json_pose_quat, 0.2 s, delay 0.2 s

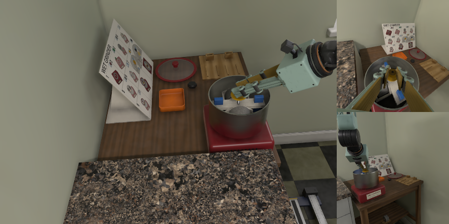R 630 405 245, 41 66 -63, 84 -54 -1, 26. Camera -89 592 850, 72 6 -69, -1 -100 -10
{"arm": {"position": [0.630, 0.405, 0.245], "rotation": [0.210, -0.792, -0.434, -0.374], "gripper": 0.026}}

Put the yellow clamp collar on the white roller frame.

{"arm": {"position": [0.630, 0.404, 0.234], "gripper": 0.014}}
